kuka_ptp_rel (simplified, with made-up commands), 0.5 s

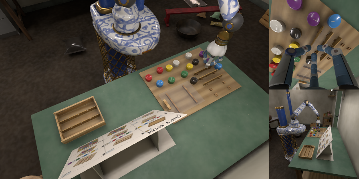R joints -55 46 -21 99 23 40 23, 436 307 860, 1 -1 -100, 100 0 1, 20, tips 0 -18 147, 15 9 146, -16 9 146. Torso joints 567. Base. Camera 749 -318 1511, -46 25 -85, 47 88 0

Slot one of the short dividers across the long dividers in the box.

PTP_REL {A1 1.58, A2 4.79, A3 2.27, A4 -0.84, A5 1.45, A6 -4.20, A7 -0.96}
GRIP(20.7)
